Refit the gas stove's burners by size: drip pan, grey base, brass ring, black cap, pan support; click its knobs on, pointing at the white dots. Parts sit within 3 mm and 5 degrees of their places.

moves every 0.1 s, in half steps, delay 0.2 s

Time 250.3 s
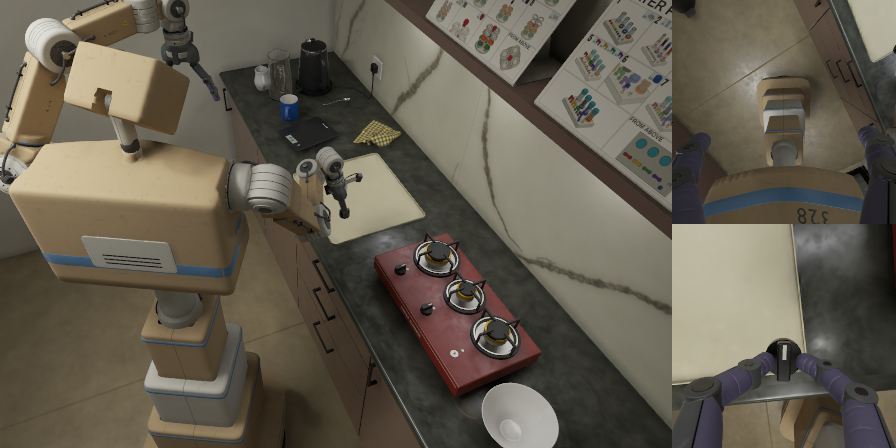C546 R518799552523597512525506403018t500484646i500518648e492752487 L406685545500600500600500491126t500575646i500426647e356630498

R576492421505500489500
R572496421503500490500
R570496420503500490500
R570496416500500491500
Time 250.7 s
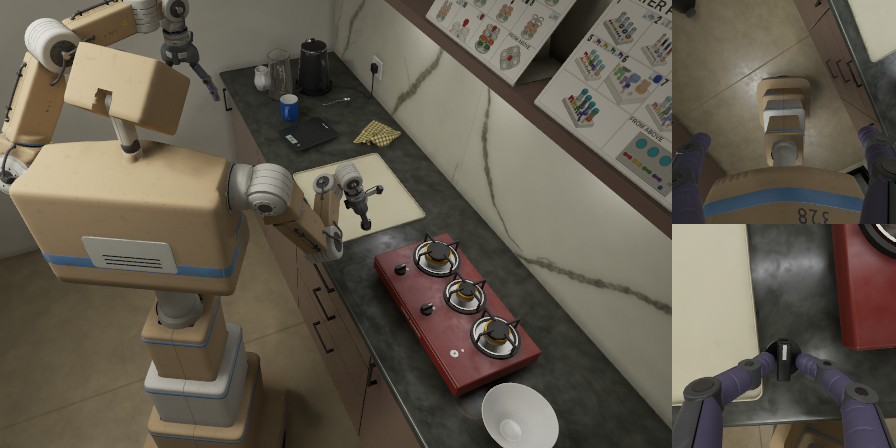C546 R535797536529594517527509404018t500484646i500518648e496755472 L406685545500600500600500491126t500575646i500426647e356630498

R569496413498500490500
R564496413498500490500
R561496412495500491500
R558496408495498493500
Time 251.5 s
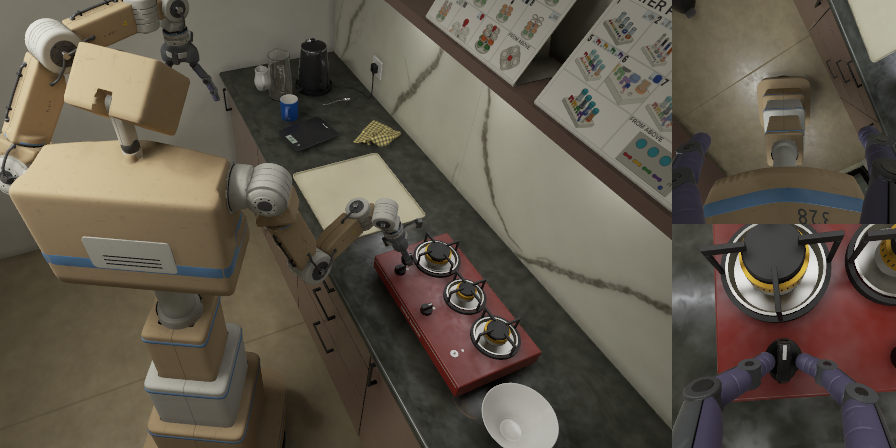C546 R564796498538592514530503405018t500484646i500518648e487760464 L406685545500600500600500491126t500575646i500426647e356630498

R544494401492498503500
R541494398493498505500
R539494397493498505500
R537494400493496505500
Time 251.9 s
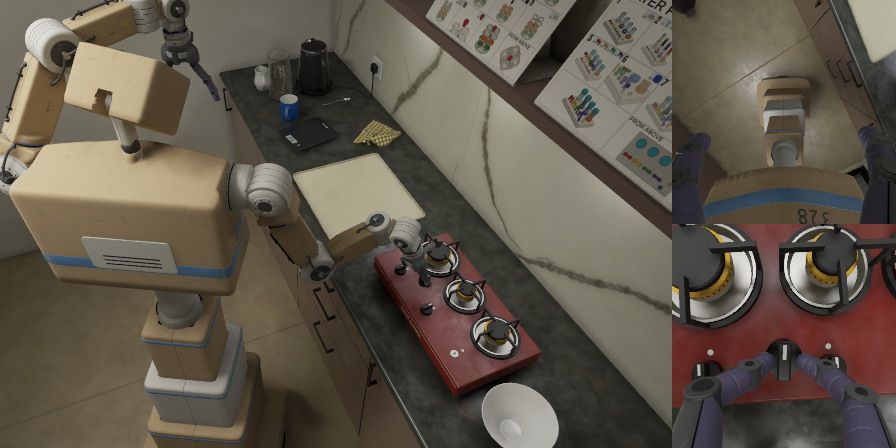C546 R574796476535593510531498405018t500484646i500518648e492758464 L406685545500600500600500491126t500575646i500426647e356630498

R535494397494496508500
R533496396496496509500
R530498397496496509500
R527502398497496512500
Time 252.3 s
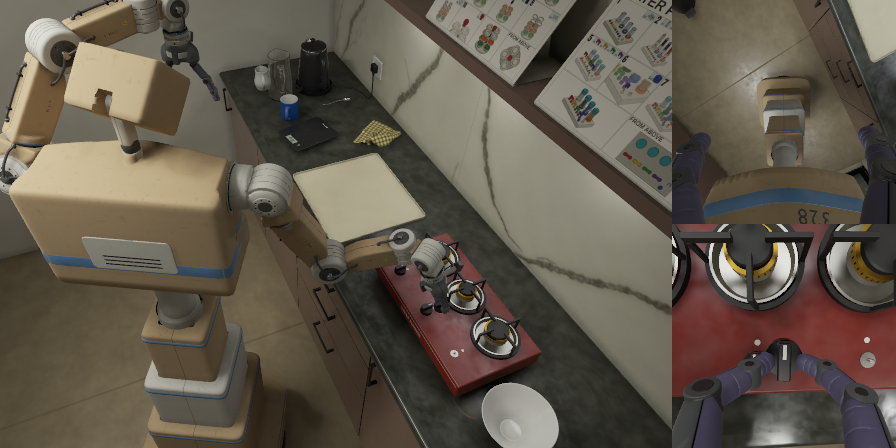C546 R582796454529595508535497406018t500484646i500518648e502753460 L406685545500600500600500491126t500575646i500426647e356630498

R525510403499496511500
R521518421500496509500
R515526443499496506500
R507524468
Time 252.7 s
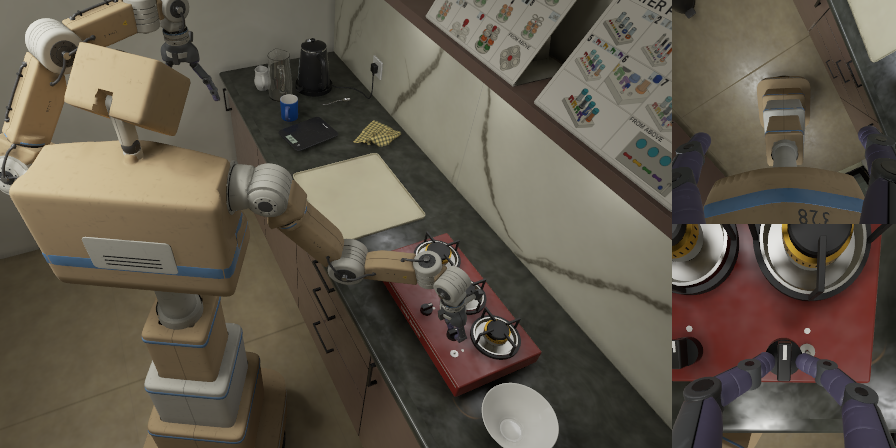C546 R588799434520598509538500408018t500484646i500518648e514745453 L406685545500600500600500491126t500575646i500426647e356630498

R500518487
R498508495498500499500
R496500498
hold
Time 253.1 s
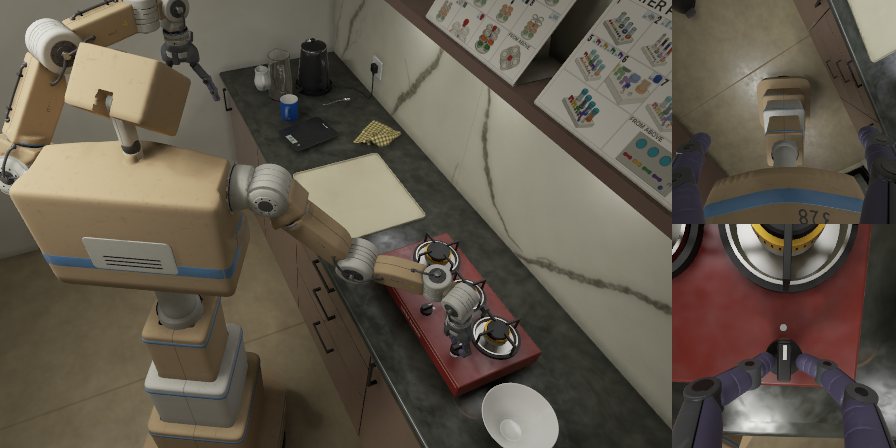C546 R589804430519598508539500408018t500484646i500518648e517742452 L406685545500600500600500491126t500575646i500426647e356630499

hold
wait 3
R496496500
hold
hold
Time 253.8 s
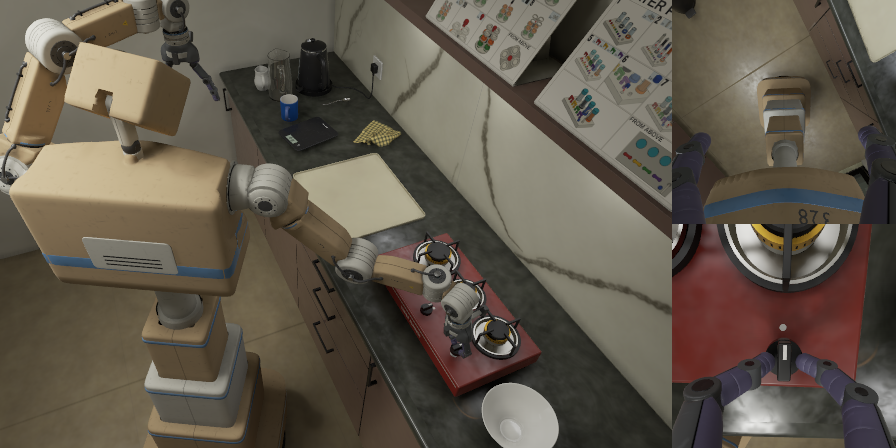C546 R589804430519598508539500408018t500484646i500518648e517742452 L406685545500600500600500491126t500575646i500426647e356630498

R496496498
hold
R496500498
R494506499498498499500
R494512499
R496516500498498499500
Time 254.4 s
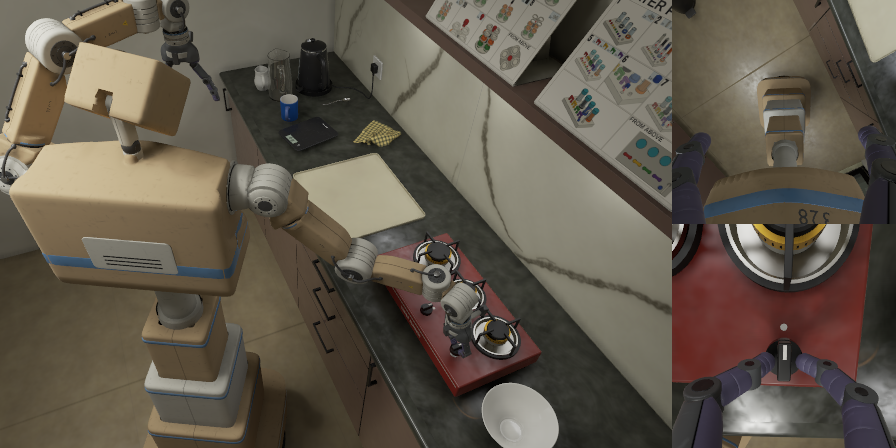C546 R589804430519598508539500408018t500484646i500518648e516743452 L406685545500600500600500491126t500575646i500426647e356630498

R498516499
R498520499
R496518498
R494524499
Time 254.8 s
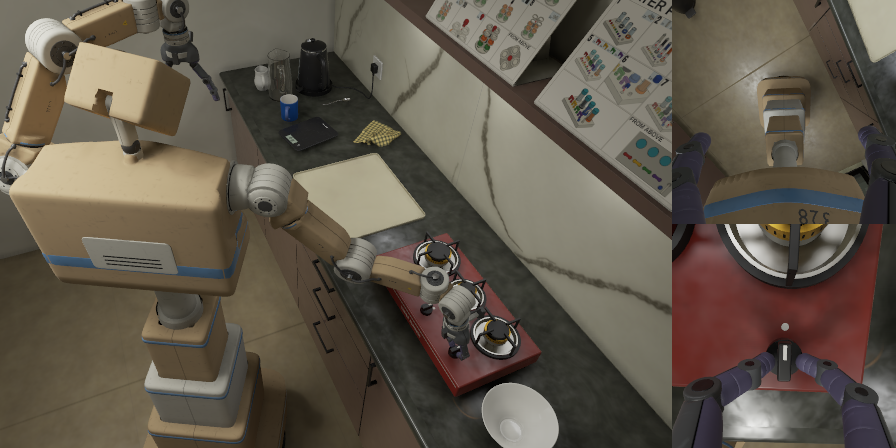C546 R589808430519598507541498409018t500484646i500518648e516742452 L406685545500600500600500491126t500575646i500426647e356630498

R496526500
hold
hold
R496518500
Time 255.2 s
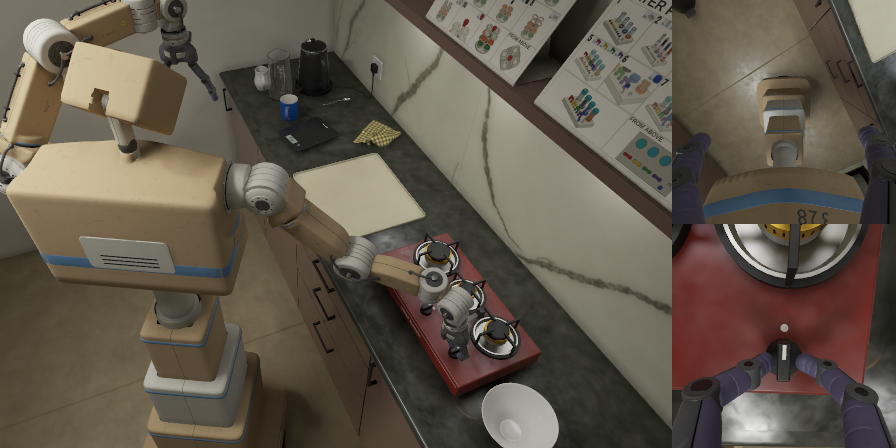C546 R588809430521598506541497409018t500483645i500518648e517742452 L405685545500600500600500491126t500575646i500426647e356630498

R496510500
R496504500
R496500500
R496498500
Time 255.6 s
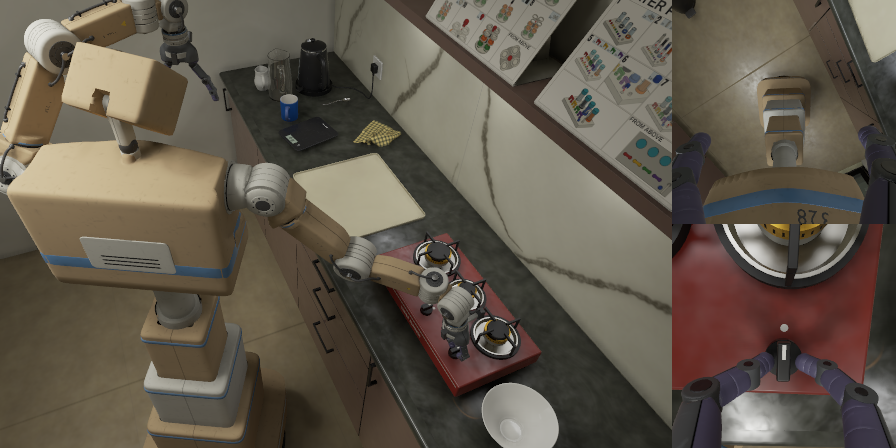C546 R588809430520598506541498409018t500483645i500518648e516742452 L406685545500600500600500491126t500575646i500426647e356630498

hold
hold
hold
R496496498
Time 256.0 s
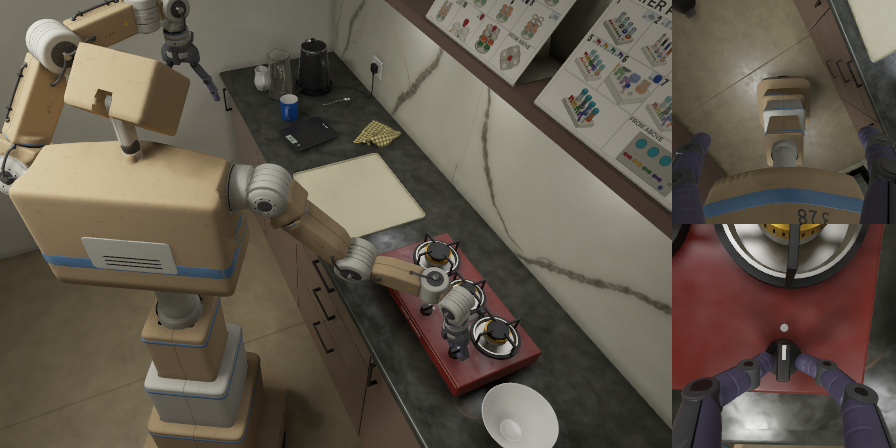C546 R588809430520598506541498409018t500483645i500518648e516743452 L406685545500600500600500491126t500575646i500426647e356630499

R496492498
hold
hold
hold
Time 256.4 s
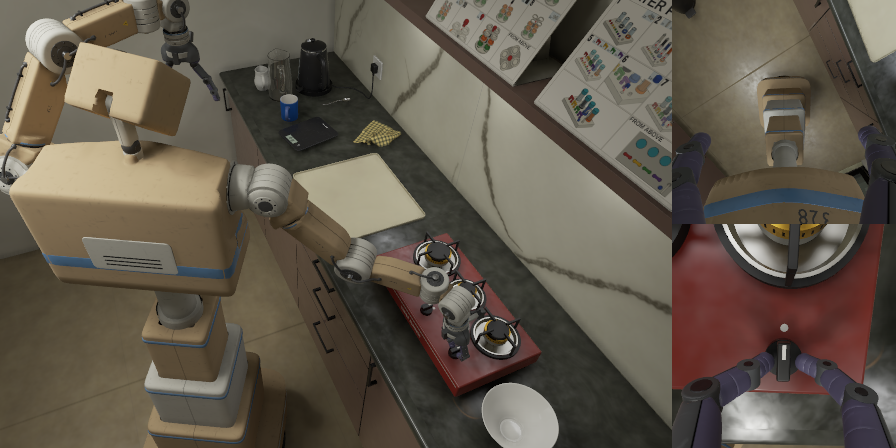C546 R588809430519598506541498409018t500483645i500518648e516743452 L406685545500600500600500491126t500575646i500426647e356630498

R496494500
R496496498t500538475i500447456
Rt500530483i500455470
Rt500513495i500478490
Rt500499500i500498498
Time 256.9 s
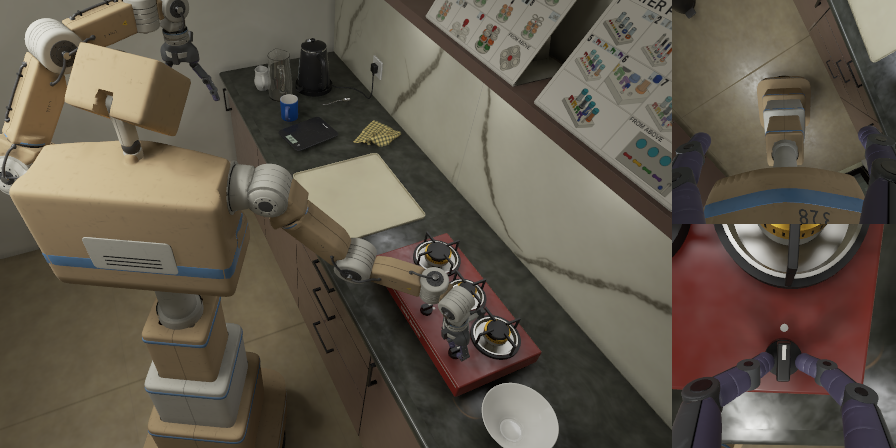C546 R588809430520598506541498409018t500483645i500518648e516743453 L406685545500600500600500491126t500575646i500426647e356630498

Rt500497501i500501499
hold
Ri500502499
Rt500499500i500501500
hold
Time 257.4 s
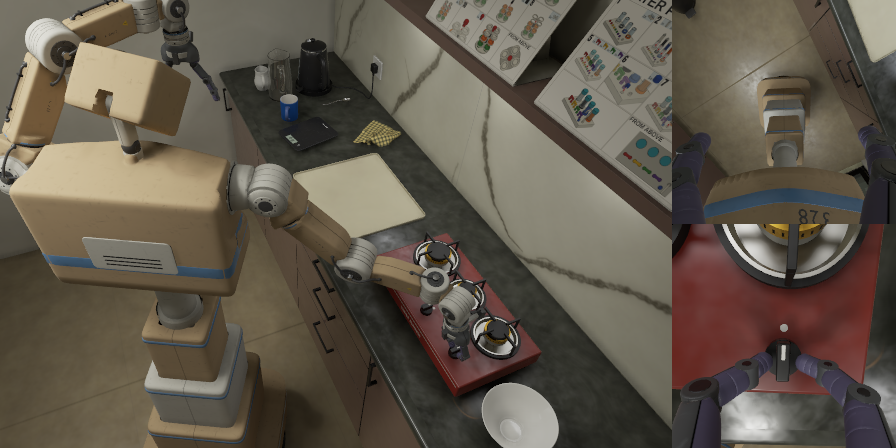C546 R588808430519598507541498409022t500481646i500519647e516743452 L406685545500600500600500491126t500575646i500426647e356630498

hold
R496490498
R496480500
R496466500
R496452498t500494500i500505500
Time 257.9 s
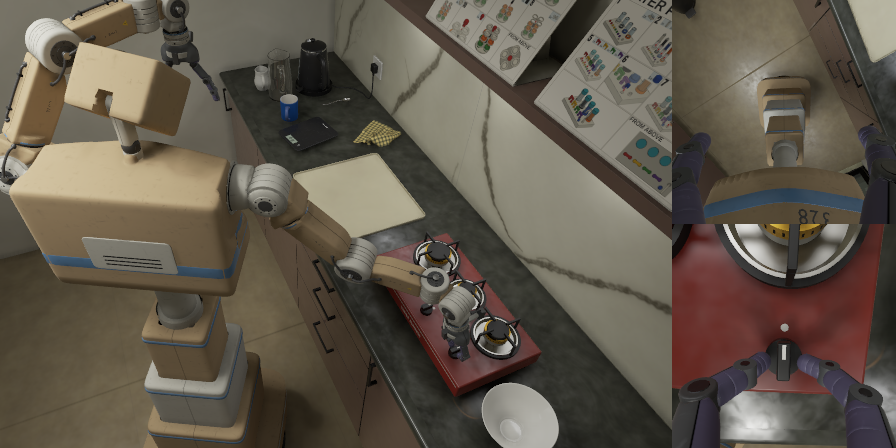C546 R588807430519598507541499409023t500480646i500519647e516743452 L406685545500600500600500491126t500575646i500426647e356630498

R495436497499500497500t500489500i500511500
R490422497499500493500
R478418500496500485500
R469420505495500478500
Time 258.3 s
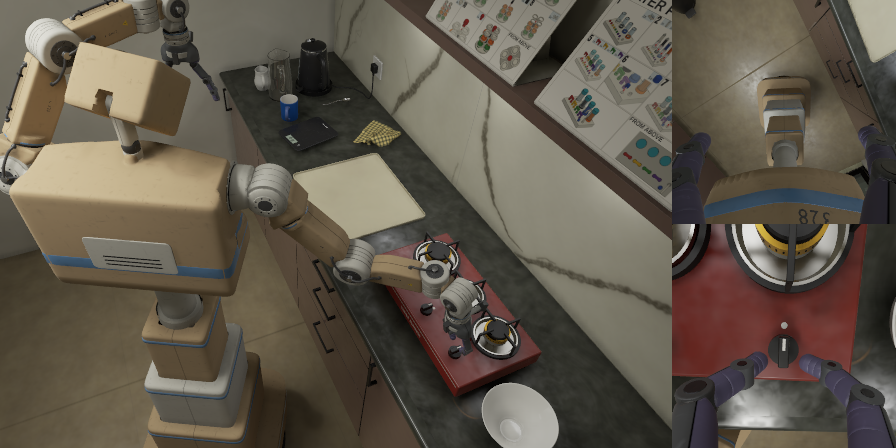C546 R588796430521598506541497409036t500473646i500525647e514745451 L406685545500600500600500491126t500575646i500426647e356630498

R466436506496498476500
R471454504495498478500
R481472502496498485500
R488484501500498491500
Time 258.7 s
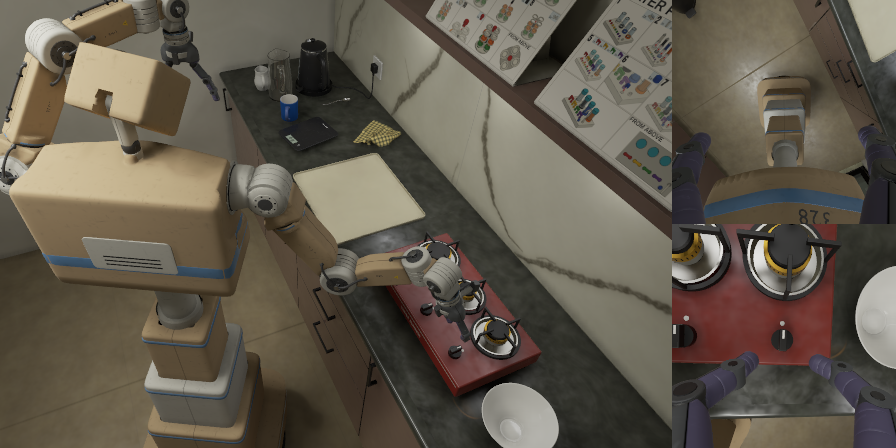C546 R583781431537593503540487409044t500469646i500530647e503752449 L406685545500600500600500491126t500575646i500426647e356630498

R494492499
hold
hold
hold
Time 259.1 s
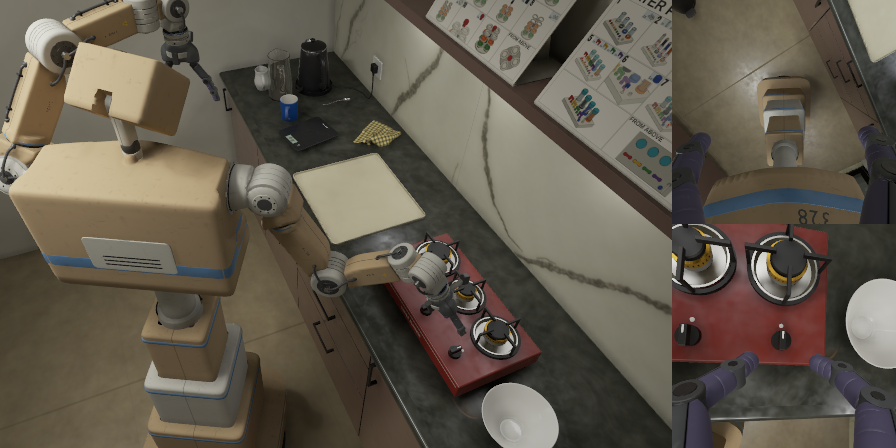C546 R581778432542591503540484410045t500469646i500530647e501754450 L406685545500600500600500491126t500575646i500426647e356630499

hold
hold
hold
hold
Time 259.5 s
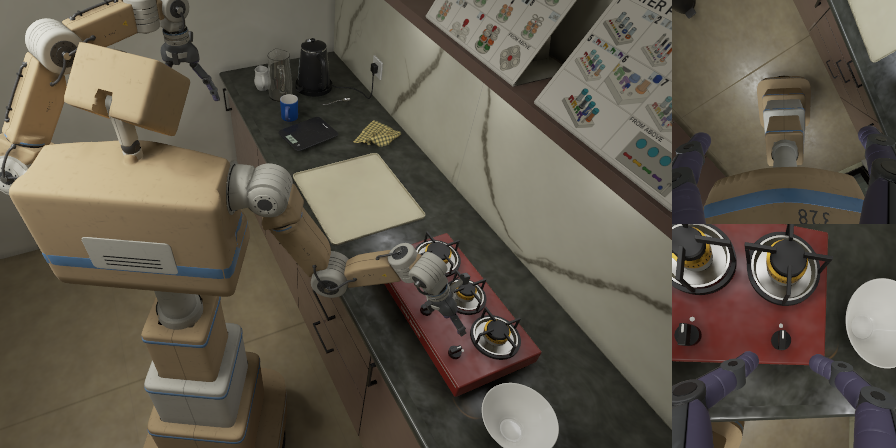C546 R581778432542591503540484410045t500469646i500530647e501754450 L406685545500600500600500491126t500575646i500426647e356630498

hold
hold
hold
hold
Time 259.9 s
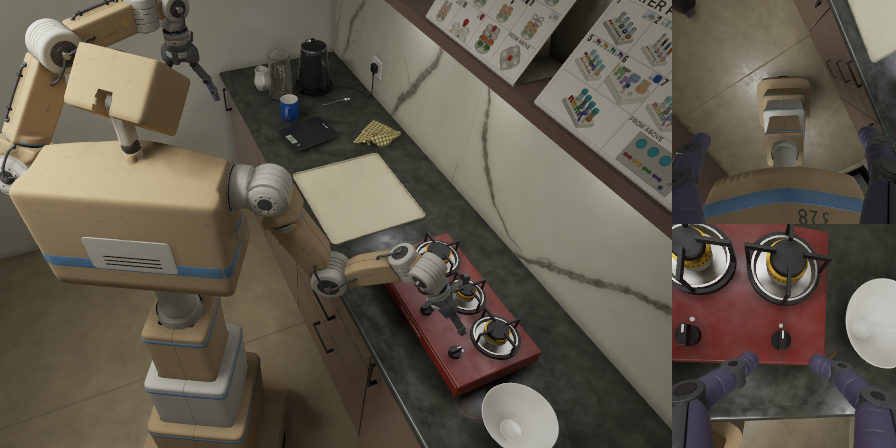C546 R581778432542591503540484410045t500469646i500530647e501754450 L406685545500600500600500491126t500575646i500426647e356630498

done
